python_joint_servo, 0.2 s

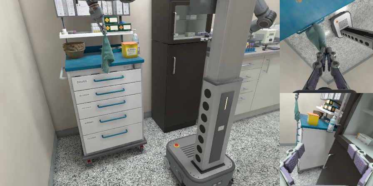R joints -23 44 97 138 -59 56, 416 -211 1117, 43 90 -7, 88 -40 26, 106. L joints 9 79 66 88 -108 -46, 357 605 1204, -16 -27 -95, -38 -87 31, 2. Torso joints 939. Camera -858 805 1297, 86 -31 -41, -35 -94 -3
right.servo_j([-0.400, 0.770, 1.694, 2.415, -1.036, 0.983])
right.gripper.move(0.106)
left.servo_j([0.149, 1.381, 1.145, 1.532, -1.884, -0.801])
left.gripper.move(0.002)
torso.move(0.939)

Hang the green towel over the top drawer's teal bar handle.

left.servo_j([0.156, 1.378, 1.144, 1.523, -1.892, -0.194])
left.gripper.move(0.004)
